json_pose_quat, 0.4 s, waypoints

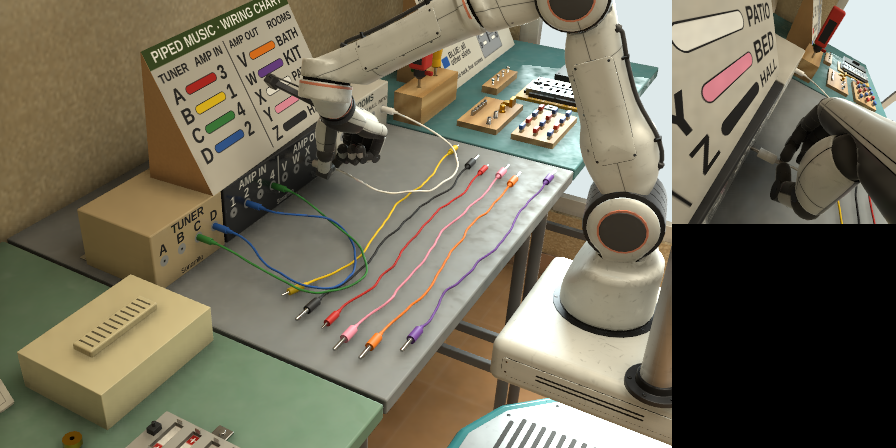R 613 -32 42, 19 0 -98, 0 -100 0, 0, tips 24 54 154, 26 79 157, 9 62 105, -14 57 94, -30 55 84. Base. Camera -146 1181 800, 45 -73 -52, -85 -53 0
{"arm": {"position": [0.613, -0.032, 0.042], "rotation": [0.001, -0.995, -0.001, -0.095], "gripper": 0.000, "thumb": [0.024, 0.054, 0.154], "index": [0.026, 0.079, 0.157], "middle": [0.009, 0.062, 0.105], "ring": [-0.014, 0.057, 0.094], "little": [-0.030, 0.055, 0.084]}, "base": [0.000, 0.000, 0.000]}

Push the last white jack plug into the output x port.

{"arm": {"position": [0.614, -0.032, 0.044], "rotation": [0.001, -0.996, -0.001, -0.094], "thumb": [0.024, 0.054, 0.155], "index": [0.027, 0.071, 0.156], "middle": [0.008, 0.062, 0.106], "ring": [-0.014, 0.057, 0.093]}}
